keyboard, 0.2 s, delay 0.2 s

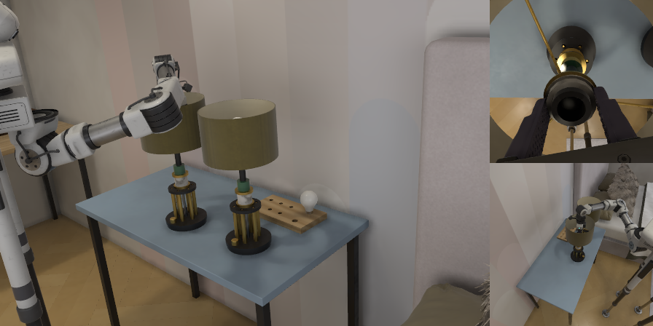R -279 457 1569, 1 100 1, 86 0 -50, 48. Base. Camera 802, -3 35 94, 100 8 0

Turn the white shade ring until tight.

> e23 x5
